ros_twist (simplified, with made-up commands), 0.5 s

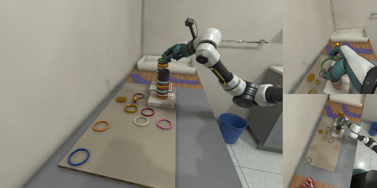R 553 -558 276, 77 -7 -63, -1 -99 10, 63, tips 16 6 124, 24 82 126, 6 86 125, -10 41 62, -22 40 56. Base. Camera 577 180 438, 11 -88 -45, -99 -14 2

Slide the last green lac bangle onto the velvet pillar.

twist: {linear: {x: -0.003, y: -0.004, z: -0.014}, angular: {x: 0.00, y: -0.01, z: -0.03}}
gripper: {position: 0.048}
thumb: {thumb_x: 0.000, thumb_y: 0.000, thumb_z: 0.000}
index: {index_x: 0.000, index_y: 0.000, index_z: 0.000}
middle: {middle_x: 0.000, middle_y: 0.000, middle_z: 0.000}
ring: {ring_x: 0.000, ring_y: 0.000, ring_z: 0.000}
little: {little_x: 0.000, little_y: 0.000, little_z: 0.000}
cmd_vel: {linear: {x: 0.000, y: 0.000}, angular: {z: 0.000}}
